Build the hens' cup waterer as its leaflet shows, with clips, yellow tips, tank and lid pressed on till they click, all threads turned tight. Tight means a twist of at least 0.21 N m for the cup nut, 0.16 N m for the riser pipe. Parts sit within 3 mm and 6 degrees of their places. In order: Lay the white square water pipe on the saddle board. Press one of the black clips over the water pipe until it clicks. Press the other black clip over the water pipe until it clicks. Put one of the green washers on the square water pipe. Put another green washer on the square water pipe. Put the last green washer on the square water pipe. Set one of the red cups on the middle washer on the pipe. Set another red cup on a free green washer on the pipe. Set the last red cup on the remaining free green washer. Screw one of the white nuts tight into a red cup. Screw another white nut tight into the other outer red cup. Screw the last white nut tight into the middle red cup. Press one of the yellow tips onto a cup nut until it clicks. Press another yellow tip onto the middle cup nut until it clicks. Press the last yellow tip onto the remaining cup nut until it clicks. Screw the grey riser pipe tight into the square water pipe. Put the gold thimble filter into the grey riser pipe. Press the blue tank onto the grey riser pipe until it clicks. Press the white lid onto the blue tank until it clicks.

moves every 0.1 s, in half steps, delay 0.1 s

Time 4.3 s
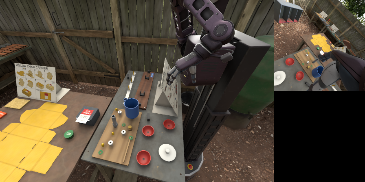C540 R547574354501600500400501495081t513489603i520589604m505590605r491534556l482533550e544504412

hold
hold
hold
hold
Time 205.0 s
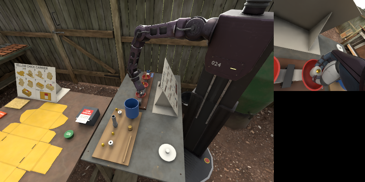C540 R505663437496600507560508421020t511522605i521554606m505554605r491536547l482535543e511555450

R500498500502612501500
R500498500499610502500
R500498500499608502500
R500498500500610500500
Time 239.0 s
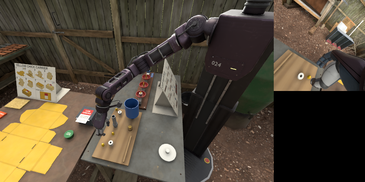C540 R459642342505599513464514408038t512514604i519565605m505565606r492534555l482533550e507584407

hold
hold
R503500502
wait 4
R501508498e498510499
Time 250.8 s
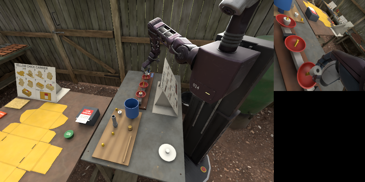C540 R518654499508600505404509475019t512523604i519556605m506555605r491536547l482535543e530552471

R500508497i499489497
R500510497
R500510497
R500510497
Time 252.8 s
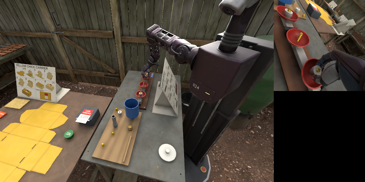C540 R518663499508600505404509475020t512524604i520556605m506555605r491536547l482535543e528561472

R500498497500550500500t503514496i498489497
R501498498500570500500
R501500498500584500500i498490497m500496499
R502498497500590500500i499490497
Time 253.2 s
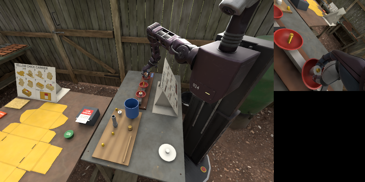C540 R518663499509600502401509507020t512523604i519556605m506555605r491536547l482535543e529558472

R502498497501588498500
R502500497501582498500
R501500496500552500500
R501498496500520500500
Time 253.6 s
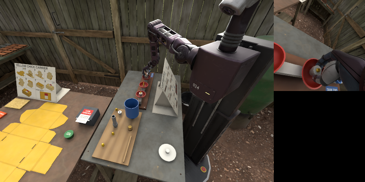C540 R518663499509600497424509564020t512524604i520556605m506555606r491536547l482535543e529553471

R500500497500504500500
R501500498
hold
R501498498500498500500t502507498i499495498m500498499
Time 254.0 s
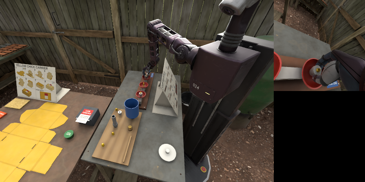C540 R518663499508600495430509571020t512524604i520557605m506555606r491536547l482535543e529553471

R501498498500496500500t499500500i500499500m500499500
R498500499500484500500t500498500i500502500m500502500
R498500499500464500500t500496500i500504500m500504500
R497498498498436499500t500494500i500506500m500508500r500500501l500500501
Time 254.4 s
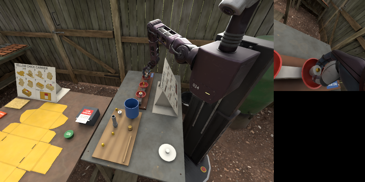C540 R518663499508600496427509567022t512522604i520558605m506556606r491536547l482535543e529553471

R497498498498408499500t500494500r500500503l500499503
R498498496497392498500t500496500i500502500m499503500r500499504l500499502
R498500493498386496500t500499500r500498506l501498504
R499498492499384494500i500499500l500500503
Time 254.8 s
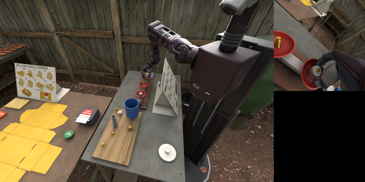C540 R518663499510599501402510516035t512516604i520563605m506563606r491536550l482534545e530557472

R500498493499386494500
R502498494499386494500r500500502l500500501
R502500494498384496500l500500501
R502500494500386497500
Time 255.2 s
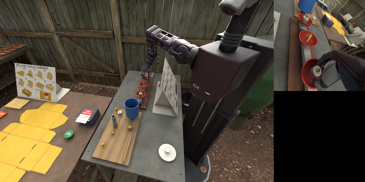C540 R518663499510599509422513439034t512516604i520563605m505563606r491534554l482534548e527564472

R502500494501386498500
R504498495500386500500
R504498495500388500500
R502500497501388498500
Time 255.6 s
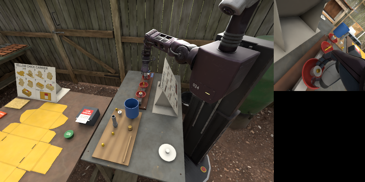C540 R518663499501599514492514401034t512516604i520562605m505563606r492534555l481534549e525569471

R501498498501386498500
R503498500501384498500
R504498498500386500500
R503498500500386500500
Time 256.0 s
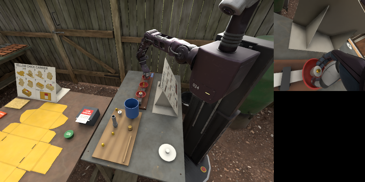C540 R518663499491599510566514426034t512516604i520562605m505563606r492534555l481534549e525567470

R503498500501386498500
R502498501501386498500
R500498500501384498500e507470500
R500498500500386500500
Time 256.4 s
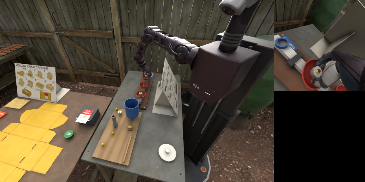C540 R518663499486599500599514498034t512516604i520562605m505563606r492534555l481534549e524560470

R500500500502388501500
R502498501502388501500
R498498499500394500500
R498498499500400500500
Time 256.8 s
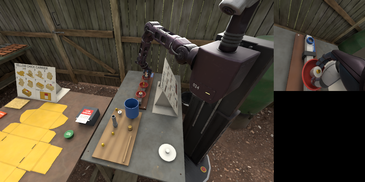C540 R518663499490599490569514571034t512516604i520562605m505563606r492534555l481534549e525554469

R498500499500406500500
R500500497500422500500
R500500497500454500500
R500498497
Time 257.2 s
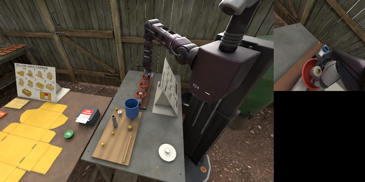C540 R518663499499599486512514598034t512516604i520562605m505563606r492534555l481534549e525552469

hold
hold
hold
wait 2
R502498501
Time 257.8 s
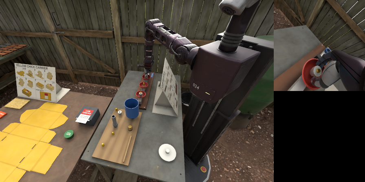C540 R518663499500599486505514599034t512516604i520562605m505563606r492534555l481534549e526551469

hold
hold
hold
Rt500505500i500495500m500494499l501499501
R500500497502502501500
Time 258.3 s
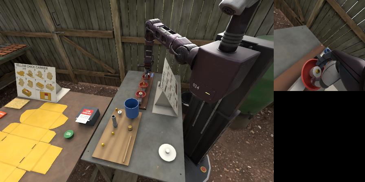C540 R518663499500599486505514599033t512516604i520562605m505563606r492534555l481534549e526551469

R500500497502504501500i500495500m500495500
R501500498500510500500t500499500i500495500m500496500
R501498498500528500500t501501500i500499500m501500500
R501498498501550498500t501506499i500498499m500499499r500500499l500500499
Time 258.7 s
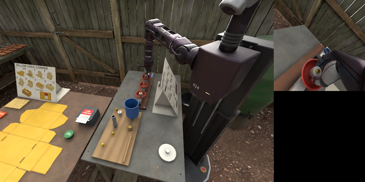C540 R518663499498599486510514598024t512519604i520556605m505556605r492534555l482533550e526551469

R502500497501572498500t502511498i499497499m500497499r500500497l500500498e486512495
R502500497500586500500t501509498m500498499l501500498
R502500497500598500500t502510498m500498499l501500498
R502500497500608500500t503511498i499495499m500497499r500500498l501500498
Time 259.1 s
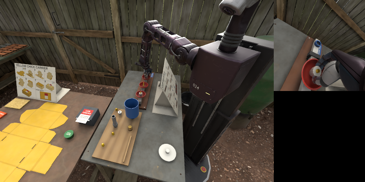C540 R518663499492599489558514580022t511521604i520556605m505555604r492534553l482533548e524553468

R502500497500616500500t504512497r500500498
R502500497500618500500t504514497i500495499m500496499r500500498l500500498
R501500496500618500500i500495498r500500498l500500498
R501498496500620500500r500500498
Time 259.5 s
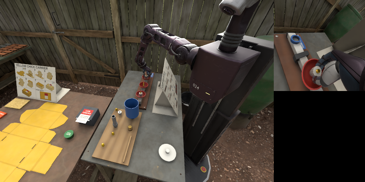C540 R518663499486599499598514512021t511521604i520555605m506555604r492534551l483533546e524558469

R501500496500620500500r500500498l500501498
R501500498500620500500m499496498r500501498
R501500498500620500500
R501500498500618500500
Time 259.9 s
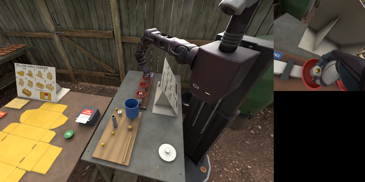C540 R518663498490599509574514434021t511522604i520556605m505555604r492534548l482534544e524565470

R500500497500618500500
R500498497500620500500i499494499r500501499l500501499
R501498498500620500500
R501498498500620500500
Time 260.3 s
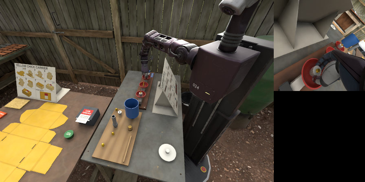C540 R518663499500599514500514401021t512522604i520556605m505555604r492535548l482534543e525569470

R501500498500620500500
R501500498501620498500e512472507
R503498500501620498500t503514496i498491498m500494499
R503498500500620500500
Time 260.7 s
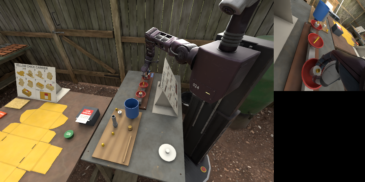C540 R517663499510599510426514434021t512522604i520556605m505555604r492536547l482535543e526566471

R503498500500620500500
R502500501500620500500
R503500500500618500500
R503500500500620500500
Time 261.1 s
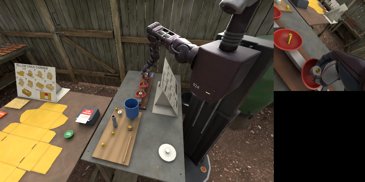C540 R518663499513599499402513512020t513522604i519556605m505554605r492536547l482535543e529558472

R502500497500612500500
R502498497500600500500
R502500497498572499500
R501500498500538500500
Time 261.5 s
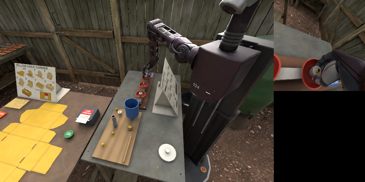C540 R518663499509599489436514576020t512522604i519556605m505554605r492536547l482535543e529553471

hold
Rt501512497i499492498m500496498
Rt500510498i500493498m500497499
Rt500507498i500495498m500498499
R500498497501498498500t500503500i500498500m500499500
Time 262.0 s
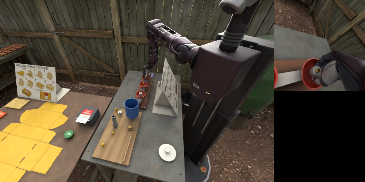C540 R518663499507599489444513582021t512521604i520556605m505554604r492536547l482535543e528552470

R500498497500492500500t500499500i499501500m500501500
R500498497500474500500t500497500i499503500m500503500
R498500496500450500500t500495500i499505500m500505500
R497500498500422500500t500495500i500506500m500507501r500500501l500499503
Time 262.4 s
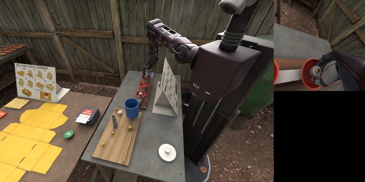C540 R518663499509599490434514574025t512519604i519558605m505556605r492536547l482535543e529552471

R497498498500400500500t500497500r500498505
R499498494500388500500i501502500r500499504l500499505
R500500493500384497500m501501500l500499502
R500500493500386497500r500500502l500500501
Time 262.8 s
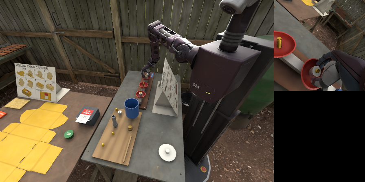C540 R518663499513599499402513514034t512516604i520563605m505562605r492534551l482534547e530556472

R502500494498386499500l500500501
R503500492500386500500
R503500492500386500500r500500503l501499503
R502500494500386500500r500500502l500500501
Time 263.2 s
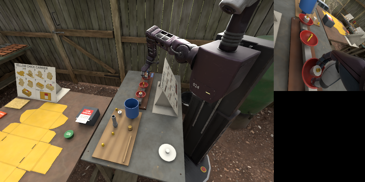C540 R518663499510599509423514438034t512515604i520563605m506562605r492534553l482533548e527563472

R501498496498388499500l500500501
R501498496500388497500r500500501l500500501
R504500495501388498500
R504500498500388500500
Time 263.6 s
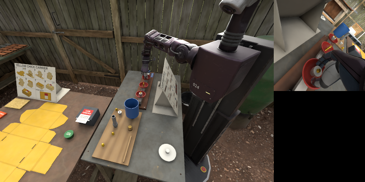C540 R518663499501599514492514401034t512515604i520563605m506562605r492534555l482533550e526569471

R504498498500386500500
R502498497500388500500
R501498498501386498500
R503498500501386498500
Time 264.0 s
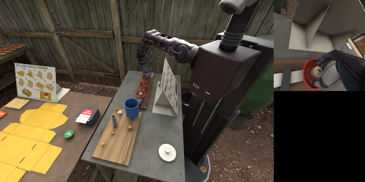C540 R518663499490599510566514426034t512515604i520563605m506562605r492534555l482533550e525568470

R503498500501386498500
R503498500500386500500
R500498500500386500500
R500498500500386500500
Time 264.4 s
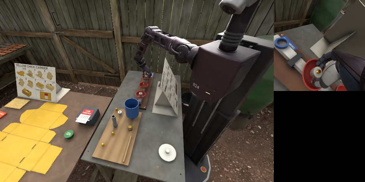C540 R518663499486599500599514497034t512515604i520563605m506562605r492534555l482533550e525562470

R500498500500386500500
R500498500502386501500e501474496
R499498502503388500500
R498500499500396500500
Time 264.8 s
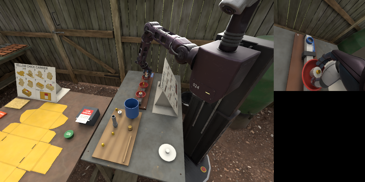C540 R518663499490599490570514570034t512515604i520563605m506562605r492534555l482533550e525555469

R500500497500410500500
R500498497500446500500
R500498497
hold
